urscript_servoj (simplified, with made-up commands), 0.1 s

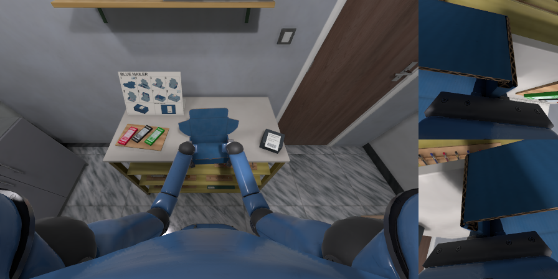R joints -13 8 86 -7 -59 12, 605 -116 833, 59 3 -81, -5 100 0, 13. L joints -15 9 86 -11 -64 20, 591 114 827, 54 3 -84, -5 100 0, 13. Torso joints 714. Base. Head 0 55. Camera 95 1 1629, 58 0 -82, 0 -100 0
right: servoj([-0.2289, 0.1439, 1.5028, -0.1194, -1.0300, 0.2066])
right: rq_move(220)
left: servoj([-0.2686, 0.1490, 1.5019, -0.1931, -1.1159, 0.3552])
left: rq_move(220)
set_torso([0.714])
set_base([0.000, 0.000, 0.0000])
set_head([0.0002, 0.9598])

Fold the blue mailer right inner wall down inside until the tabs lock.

right: servoj([-0.2256, 0.1564, 1.4192, -0.1290, -0.9603, 0.2235])
right: rq_move(179)
left: servoj([-0.2592, 0.1487, 1.4993, -0.1695, -1.1035, 0.3145])
left: rq_move(233)
set_torso([0.712])
set_base([0.000, 0.000, 0.0001])
set_head([0.0015, 0.9599])
